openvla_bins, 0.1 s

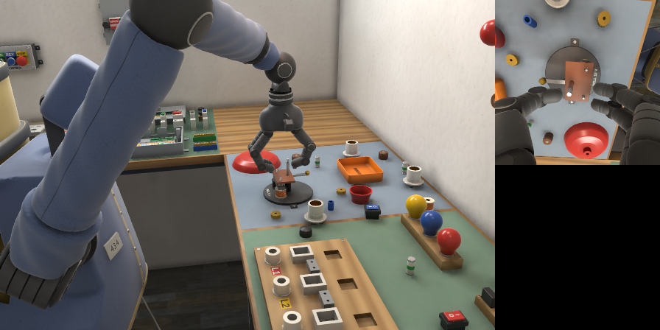R 91 8 1220, 5 92 40, -99 9 -9, 47, tips 0 -35 159, 15 34 160, -15 34 160. Base. Camera 571, -4 -92 -40

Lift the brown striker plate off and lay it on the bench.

128 131 129 128 128 128 78 128 128 128 128 128 128 128 128 128 128 128 128
